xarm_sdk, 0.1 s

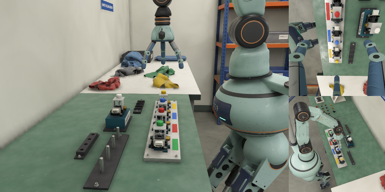R 285 -70 219, 0 1 -100, 71 -70 -1, 142, tips 0 -82 146, 72 41 147, -71 41 147. Base. Camera 502 892 364, -14 -95 -27, -99 15 -2
arm.set_servo_cartesian([285.1, -69.7, 218.6, -179.5, -0.3, 45.6])
arm.set_gripper_position(850)
arm.move_thumb(0.0, -81.9, 146.2)
arm.move_index(71.5, 41.4, 146.5)
arm.move_middle(-71.3, 41.1, 146.6)
base.move(0.0, 0.0, 0.0)

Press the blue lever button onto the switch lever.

finish()
